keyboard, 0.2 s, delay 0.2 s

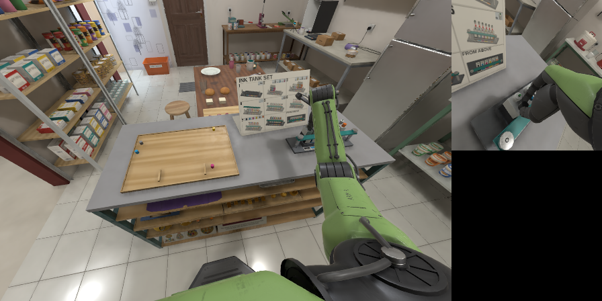R 410 464 563, -2 100 0, 82 2 57, 2, tips 14 36 124, 19 59 125, 7 45 63, -10 43 56. Base. Camera 584, 0 75 66, 100 0 0

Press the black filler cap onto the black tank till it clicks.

> f2 x2 thumb 1 0 0
